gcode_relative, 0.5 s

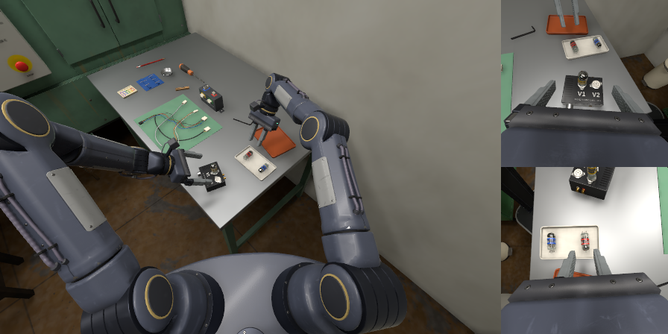R 612 -56 75, -36 36 -86, 72 70 0, 34. L 481 140 88, 26 -73 -63, -94 -34 0, 110. Camera 45 -3 736, 55 -3 -83, -6 -100 0

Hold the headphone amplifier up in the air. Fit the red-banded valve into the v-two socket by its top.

T1 G91 G1 X-0.2 Y1.2 Z-1.9 A-0.2 B-0.1 C0.0 S34.0
T2 G91 G1 X0.0 Y0.1 Z0.0
